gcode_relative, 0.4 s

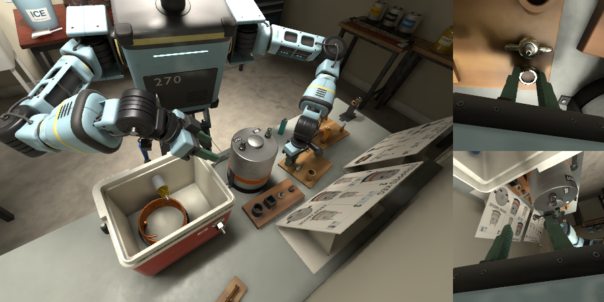R 467 2 1103, 0 70 -71, -100 0 0, 56. L 375 394 788, -1 0 -100, 26 -97 0, 28. Base. Camera 835 -103 1542, -60 25 -76, 32 95 6

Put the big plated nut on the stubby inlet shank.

T2 G91 G1 X0.0 Y0.1 Z3.1 A0.0 B0.0 C0.0 S0.4
